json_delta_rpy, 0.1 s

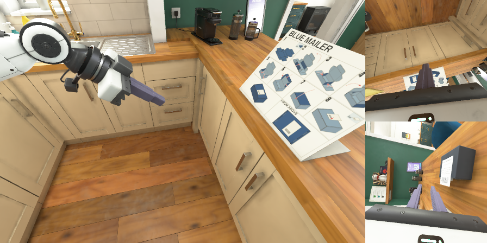R 637 -646 167, 97 -1 -22, -22 0 -97, 30. L 511 68 157, 31 -62 -72, 94 28 17, 0. Base. Head 0 45. Camera 151 0 428, 71 0 -71, 0 -100 0

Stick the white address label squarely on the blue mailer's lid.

{"right": {"position": {"x": -3.4, "y": -0.4, "z": -19.1}, "rotation": {"roll": 0.0, "pitch": 0.0, "yaw": -0.2}}}
